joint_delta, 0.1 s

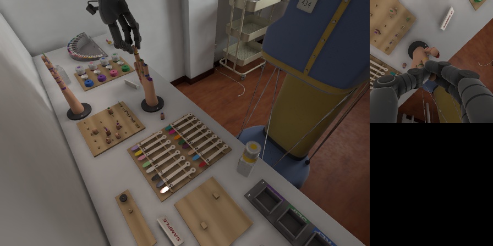R joints 135 42 -135 108 -76 35 -80, 678 -345 1038, -19 0 -98, -70 -70 14, 0, tips 0 -12 174, 15 -3 173, -15 17 178. Torso joints 615. Base. Camera 853 332 1365, -32 -58 -75, -85 53 -5

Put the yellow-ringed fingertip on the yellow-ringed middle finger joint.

R497497498502503496475500t500524487i500487492m500467483 B500500500
